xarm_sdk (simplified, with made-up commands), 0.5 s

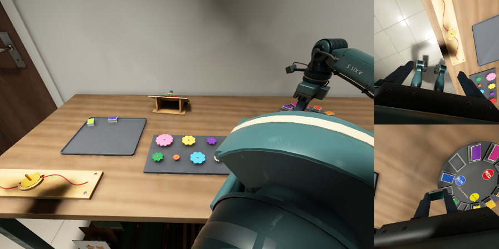R 58 -700 71, 1 1 -100, -23 -97 -1, 31. L 462 4 225, 0 0 -100, 0 -100 0, 110. Base. Head -54 37. Camera 80 -70 397, 47 -65 -60, -81 -59 0
right.set_servo_cartesian([58.3, -699.8, 71.3, -179.2, -0.4, -13.5])
right.set_gripper_position(241)
left.set_servo_cartesian([462.0, 4.2, 225.0, 180.0, 0.0, 0.0])
left.set_gripper_position(850)
base.move(0.0, 0.0, 0.0)
head.move(-53.9, 36.9)

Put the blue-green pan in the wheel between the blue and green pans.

right.set_servo_cartesian([35.1, -720.9, 48.2, -179.2, -0.4, -12.5])
right.set_gripper_position(212)
left.set_servo_cartesian([462.0, 4.2, 224.8, 180.0, 0.0, 0.0])
base.move(0.1, 0.2, 0.0)
